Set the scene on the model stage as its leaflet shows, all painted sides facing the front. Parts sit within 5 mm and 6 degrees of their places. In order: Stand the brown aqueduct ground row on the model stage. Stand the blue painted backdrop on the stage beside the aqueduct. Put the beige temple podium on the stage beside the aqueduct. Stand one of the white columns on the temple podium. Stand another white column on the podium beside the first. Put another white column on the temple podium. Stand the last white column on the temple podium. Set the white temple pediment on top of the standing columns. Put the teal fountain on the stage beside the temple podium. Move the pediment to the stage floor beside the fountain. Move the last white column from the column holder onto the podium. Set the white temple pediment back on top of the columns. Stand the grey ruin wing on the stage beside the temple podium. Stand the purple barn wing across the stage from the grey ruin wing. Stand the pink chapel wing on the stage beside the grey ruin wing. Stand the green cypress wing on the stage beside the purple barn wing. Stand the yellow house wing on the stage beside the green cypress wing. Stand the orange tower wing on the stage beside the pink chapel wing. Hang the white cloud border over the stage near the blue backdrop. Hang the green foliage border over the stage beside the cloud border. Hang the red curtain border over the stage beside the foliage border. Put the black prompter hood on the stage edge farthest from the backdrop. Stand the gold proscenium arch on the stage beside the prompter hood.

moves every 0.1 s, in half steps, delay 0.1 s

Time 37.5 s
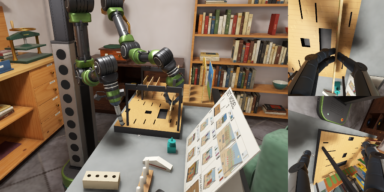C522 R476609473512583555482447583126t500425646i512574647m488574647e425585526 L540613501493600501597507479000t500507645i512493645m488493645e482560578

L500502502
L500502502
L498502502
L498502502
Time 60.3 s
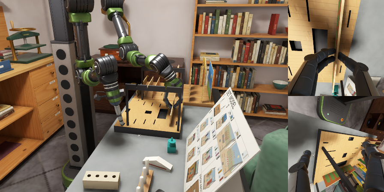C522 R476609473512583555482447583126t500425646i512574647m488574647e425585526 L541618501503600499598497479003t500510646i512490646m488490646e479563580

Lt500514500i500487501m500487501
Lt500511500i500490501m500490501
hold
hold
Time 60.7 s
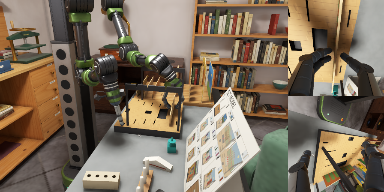C522 R476609473512583555482447583126t500425646i512574647m488574647e425585526 L541618501503600499598497479026t500523646i512479647m488479647e479563580

hold
L497498504
L497492504
L497480504
L498458502
L500434502
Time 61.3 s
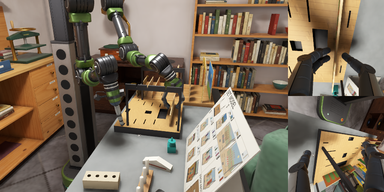C522 R476609473512583555482447583126t500425646i512574647m488574647e425585526 L541616501503600499598497479028t500523646i512478647m488478647e479563580

L512418512500500502500
L532410529499500506500
L554408544499502508500
L568412557499502508500
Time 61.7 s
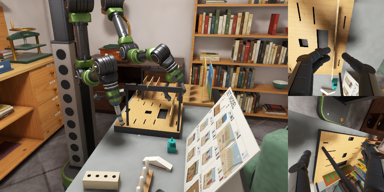C522 R476609473512583555482447583126t500425646i512574647m488574647e425585526 L544603503501600499598499479028t500523646i512478647m488478647e482562581

L576416562499502508500
L579420564499502508500
L581422565499502508500
L583426567499504508500
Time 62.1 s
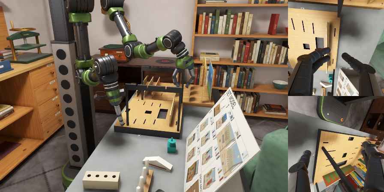C522 R476609473512583555482447583126t500425646i512574647m488574647e425585526 L557589514496600498597503478028t500523646i512478647m488478647e491559583

L583426567
L581428567497502506500
L574434561497502506500
L565444552499502506500
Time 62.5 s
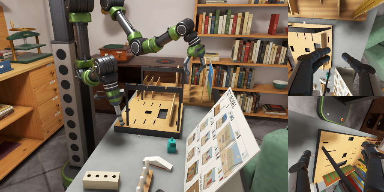C522 R476609473512583555482447583126t500425646i512574647m488574647e425585526 L572576524492600497597507476028t500523646i512478647m488478647e502553585

L550456542499502504500
L536468532499500504500
L521478521
L510488512
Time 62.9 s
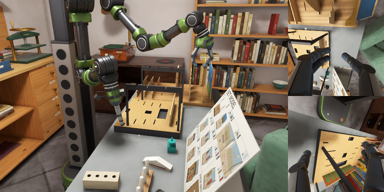C522 R476609473512583555482447583126t500425646i512574647m488574647e425585526 L580569531489599497596510475028t500523646i512478647m488478647e508548586

hold
hold
hold
B498504500
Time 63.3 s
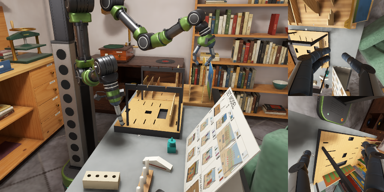C522 R476609473512583555482447583126t500425646i512574647m488574647e425585526 L581568532489599496596510476028t500523646i512478647m488478647e509548586

B491514500
B482527501
B476536501
B475537501
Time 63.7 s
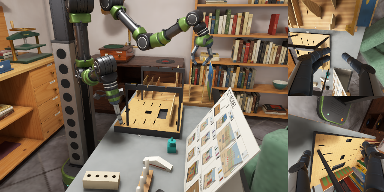C522 R472609482512583555482447583126t500425646i512574647m488574647e421585537 L578569542489599497596510476028t500523646i512478647m488478647e504548597

B480529501
B490516501
B500510501
B507516501
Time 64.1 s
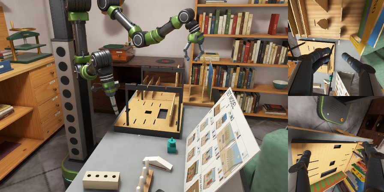C522 R468608494512583554481448583126t500425646i512574647m488574647e419585546 L574568554489599496597509476028t500523646i512478647m488478647e501548607

B509523500
B507521500
hold
hold
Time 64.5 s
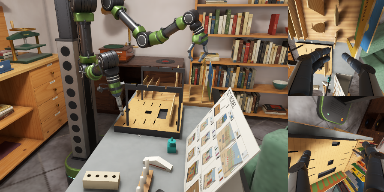C522 R474608501511583554482448583126t500425646i512574647m488574647e422585553 L580569561489599496597510476028t500523646i512478647m488478647e506548614

hold
hold
hold
hold
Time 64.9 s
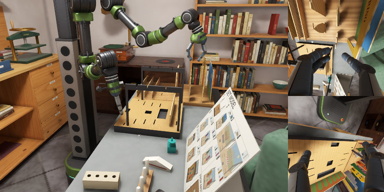C522 R473609498512582555482447583126t500425646i512574647m488574647e422585553 L578568558489599497597510476028t500523646i512478647m488478647e505548613

hold
hold
hold
hold
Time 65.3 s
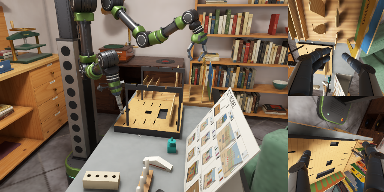C522 R473609500511583555482448583126t500425646i512574647m488574647e422585553 L578568560489599496597510476028t500523646i512478647m488478647e505548613

hold
hold
L512494512
L529488521498500502500
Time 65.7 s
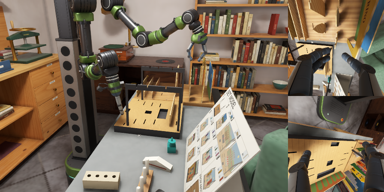C522 R473609499511583555482447583126t500425646i512574647m488574647e422585553 L579568559489599497597510476028t500523646i512478647m488478647e505548613

L556480533
L579478542497500504500
L599482556495500503500
L607492565495500505500
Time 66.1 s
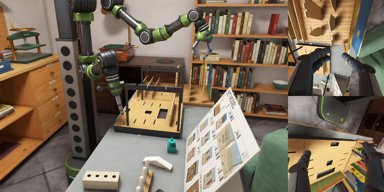C522 R473609499512583555482447583126t500425646i512574647m488574647e422585553 L591566565487599495596512476028t500523646i512478647m488478647e513540616

L608510573493500503500
L600530574493498503500
L576558572493496503500
L549578564
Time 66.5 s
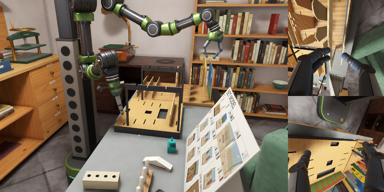C522 R473609500511583555482447583126t500425646i512574647m488574647e422585553 L608570577484598492596514476028t500524646i512478647m488478647e524530622

L521586546496496501500
L506582525
L498564510
L497546504498498498500
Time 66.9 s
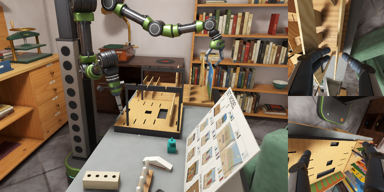C522 R473609500511583555482447583126t500425646i512574647m488574647e422585553 L611584583483598490596515478028t500524646i512478647m488478647e524532626

L498526502
hold
hold
hold
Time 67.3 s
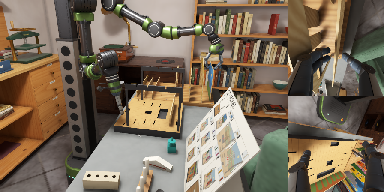C522 R473609500511583555482447583126t500425646i512574647m488574647e422585553 L612587583484598489597514478028t500524646i512478647m488478647e524533626

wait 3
L495498503
hold
hold
L498496502
